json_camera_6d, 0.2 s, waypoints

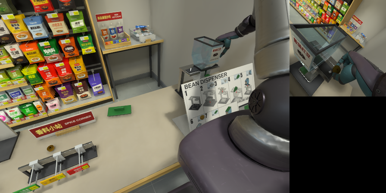R 426 -249 793, -6 78 62, -65 -50 57, 12, tips 15 28 124, 15 66 125, 7 45 63, -10 43 56, -22 42 51. Base. Camera 1419, -6 -77 -63
{"arm": {"position": [0.426, -0.249, 0.793], "rotation": [-0.756, 0.370, -0.540, -0.652, -0.502, 0.568], "gripper": 0.012, "thumb": [0.015, 0.028, 0.124], "index": [0.015, 0.066, 0.125], "middle": [0.007, 0.045, 0.063], "ring": [-0.010, 0.043, 0.056], "little": [-0.022, 0.042, 0.051]}, "base": [0.000, 0.000, 0.000]}

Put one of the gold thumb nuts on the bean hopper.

{"arm": {"position": [0.423, -0.233, 0.806], "rotation": [-0.745, 0.353, -0.566, -0.664, -0.479, 0.575], "gripper": 0.000, "thumb": [0.018, 0.050, 0.117], "index": [0.019, 0.047, 0.118], "middle": [0.007, 0.045, 0.063], "ring": [-0.010, 0.043, 0.056], "little": [-0.021, 0.041, 0.051]}, "base": [-0.001, 0.000, 0.000]}
